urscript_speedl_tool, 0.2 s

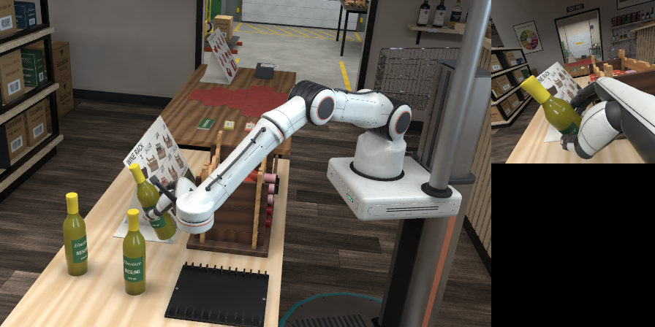R -206 724 1281, -65 64 42, 39 -20 90, 51, tips 20 29 176, 34 100 178, 9 102 178, -14 58 81, -31 59 73. Base. Camera 897, 3 41 91, 100 -6 0

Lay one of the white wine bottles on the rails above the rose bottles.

speedl(in_tool([0.090, 0.038, 0.012, 0.33, -0.67, -0.73]), a=5)
rq_move(188)
set_thumb([0.000, 0.000, 0.000])
set_index([0.000, 0.000, 0.000])
set_middle([0.000, 0.000, 0.000])
set_ring([0.000, 0.000, 0.000])
set_little([0.000, 0.000, 0.000])
set_base([0.000, 0.000, 0.00])
